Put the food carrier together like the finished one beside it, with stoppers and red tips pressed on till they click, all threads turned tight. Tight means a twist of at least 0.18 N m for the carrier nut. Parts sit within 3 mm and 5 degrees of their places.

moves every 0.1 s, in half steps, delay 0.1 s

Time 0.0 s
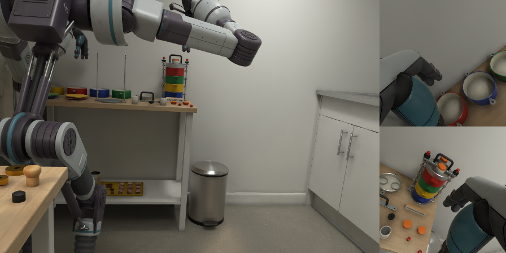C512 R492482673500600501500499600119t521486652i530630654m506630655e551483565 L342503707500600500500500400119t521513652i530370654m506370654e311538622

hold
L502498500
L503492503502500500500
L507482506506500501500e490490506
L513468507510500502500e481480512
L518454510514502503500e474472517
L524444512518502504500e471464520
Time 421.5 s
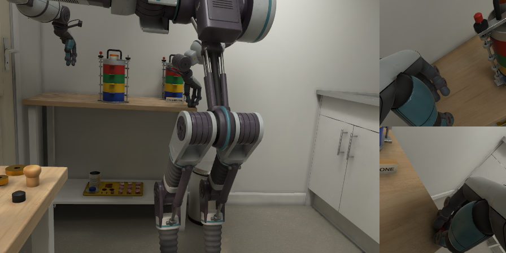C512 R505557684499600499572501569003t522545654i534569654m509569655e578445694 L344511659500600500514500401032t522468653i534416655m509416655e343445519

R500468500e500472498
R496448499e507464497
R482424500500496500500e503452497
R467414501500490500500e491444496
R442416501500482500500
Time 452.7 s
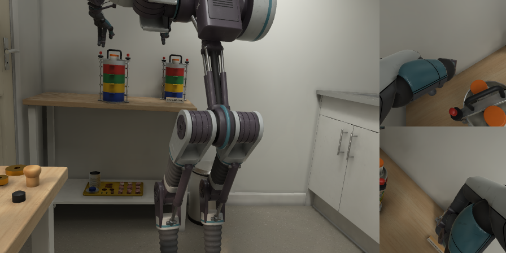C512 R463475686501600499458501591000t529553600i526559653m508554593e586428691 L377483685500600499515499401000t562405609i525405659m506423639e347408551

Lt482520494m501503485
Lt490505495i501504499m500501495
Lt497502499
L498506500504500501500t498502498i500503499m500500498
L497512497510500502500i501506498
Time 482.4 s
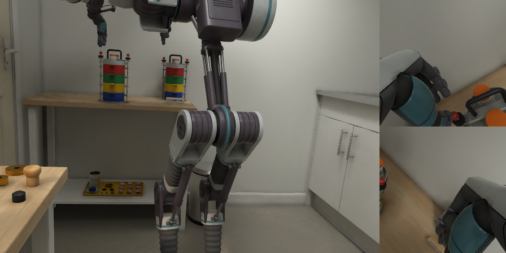C512 R463475686501600499458501591000t529553600i526559653m508554593e587428691 L377483684497598518515518403025t521464653i534420654m509419654e345416541

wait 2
Lt505498501i500495501m500499501
Lt534483497i502472501m501484505
Lt558461482i503438491m501453506
Lt558440462i503424476m499421491
Lt527431447i501438470m497414470
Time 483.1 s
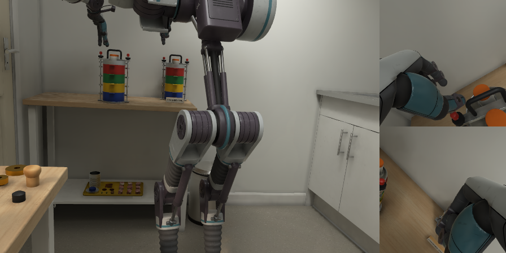C512 R463475686501600499458501591000t529553600i526559653m508554593e586428691 L377483684497598518515518403043t579431638i537362648m510373661e345416541

Lt494442453i500463474m497443471
Lt486465471
Lt494488488i499498499m499496496
Lt499508506i492527522m499526517
Lt493527516i488568535m499583520
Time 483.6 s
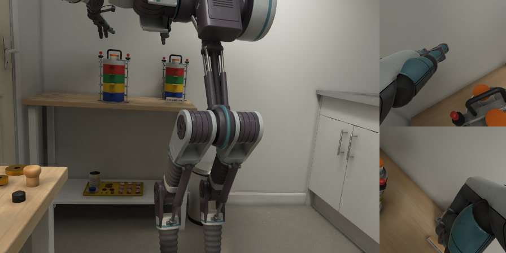C512 R463475686501600499458501591000t529553600i526559653m508554593e586428691 L377483684497598518515518403032t579374591i536328625m506318633e345416541

Lt477542517i491599527m501619481
Lt457550505i497587509m503597448
Lt449551497i500551497m503547446
Lt451551495i501519496
Lt458548491i500508498m500503491
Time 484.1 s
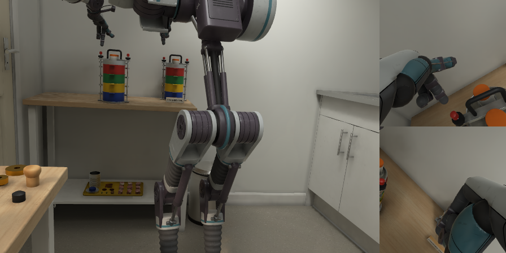C512 R463475686501600499458501591000t529553600i526559653m508554593e586428691 L377483684497598518515518403000t573397613i524429657m509446599e345416541

Lt461546488i500507498m500500494
L498502500502500500500t460548487i500508498
L496508499510500502500t462547489i499507498
L497512497516500502500t462547489i498507498
L495514495518500502500t463547489
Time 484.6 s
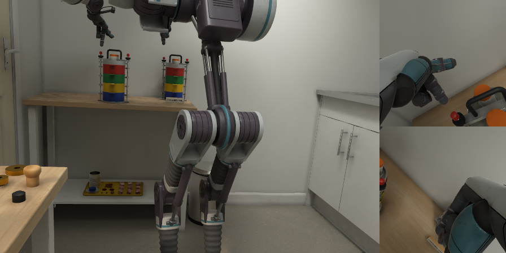C512 R463475687500600499458501591000t529553600i526559653m508554593e586428691 L377484684497597522514522404000t574396612i524429657m509445593e345417540

L495514497518502504500t462549487i497507498
L496516499516502504500t462549488
L498518500510500502500t463548490i496507498
L498520500t460551495
L500516500t457554494i496505498
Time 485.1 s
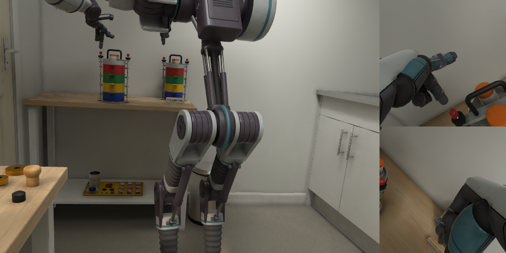C512 R463475686501600499458501591000t529553600i526559653m508554593e586428691 L376488684494594534513534407000t581393604i524430656m509445593e343426534

Lt456554494
L500502500t458553495i497505498
Lt458553495
Lt459552494i497504498
Lt459553490i496504498
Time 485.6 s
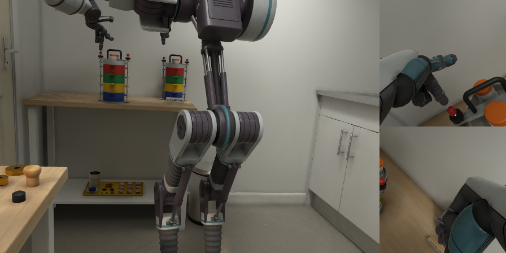C512 R463475686501600499458501591000t529553600i526559653m508554593e586428691 L376490684494594534513534407000t580394606i524432656m509445593e343427535

Lt458553491i495501498
Lt459552490
Lt459552494
Lt458552495i496501499
Lt457554494
Lt456555493i496500499
Lt455555493i497500499
Lt456554494
Lt456554493i497499499
Lt456554494i498499499
L500500498498500500500t455554494i498499499
L503498497492500498500t453556492i498499499
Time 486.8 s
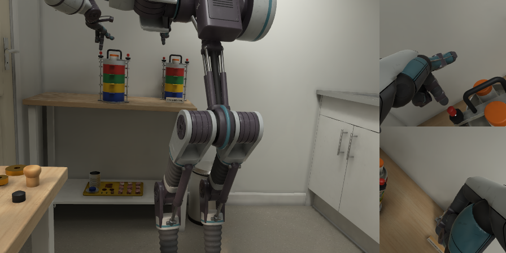C512 R463475686501600499458501591000t529553600i526559653m508554593e586428691 L376490684495594533513534407000t582393604i524432656m509445593e343427535

L503496497488500497500t455555493
L503496495488500497500t455555493
L503500495488500499500t455555493i499499499
L503502497490500500500t455555493
L502504498492500498500t452556492i499499500
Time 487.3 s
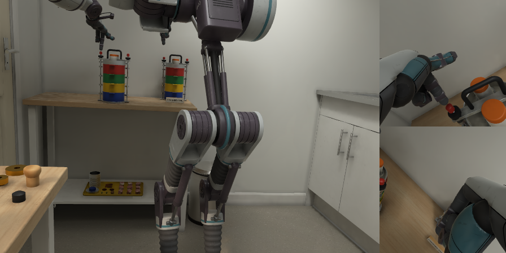C512 R463475686501600499458501591000t529553600i526559653m508554593e586428691 L377489683496597524513524404000t582393604i524431656m509445593e344422537

L500502498t452557492
Lt454555493i500502499
Lt454555493
Lt454555492
Lt452557492i499498500
